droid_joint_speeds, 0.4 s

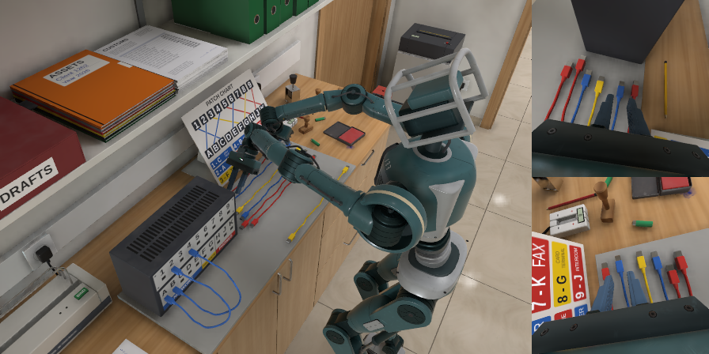R joints 97 3 -121 45 -89 94 129, 608 -183 69, 1 -54 -84, -100 -1 -1, 25. L joints 94 -8 -127 33 -87 98 127, 605 149 70, 0 64 -77, 100 0 1, 25. Torso joints 397. Base. Camera -133 1056 1150, 42 -62 -66, -83 -55 0

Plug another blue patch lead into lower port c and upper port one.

[-0.04, -0.01, 0.03, -0.04, -0.04, 0.00, -0.01, 0.78, -0.05, -0.02, 0.04, -0.08, -0.05, 0.01, -0.02, 0.78, -0.008, 0.000, 0.000, 0.000]
